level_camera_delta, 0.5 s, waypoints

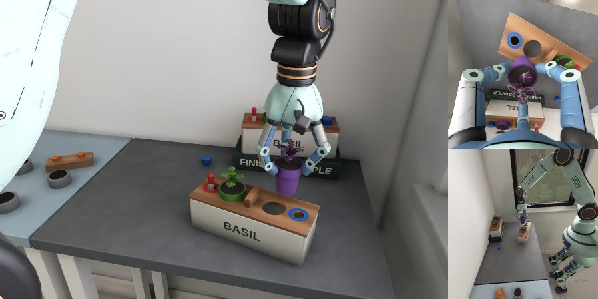R 111 300 502, 1 100 1, -84 0 54, 48, tips 0 -33 146, 27 16 146, -27 15 146. Base. Camera 1261, -1 48 88, 100 1 0

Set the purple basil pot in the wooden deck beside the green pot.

R476515479500492500485t500508498i489494496m513494496
